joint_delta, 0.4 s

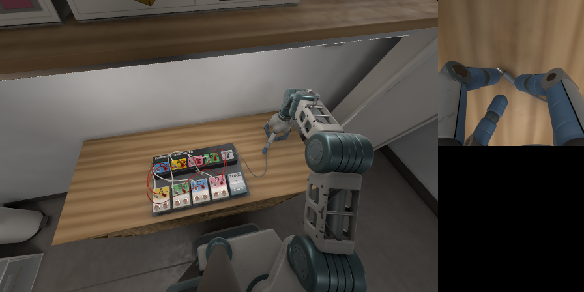R joints -41 -33 49 65 0 66 -150, 322 589 51, 0 0 -100, -72 -69 0, 121, tips 0 -33 157, 20 0 157, 0 107 150, -20 0 157. Torso joints 521. Base. Head 78 60. Camera -46 229 696, 10 49 -87, 98 -21 0

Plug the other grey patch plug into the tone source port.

R503495500507500492497499i500500500m500500499r500500500 B500500500
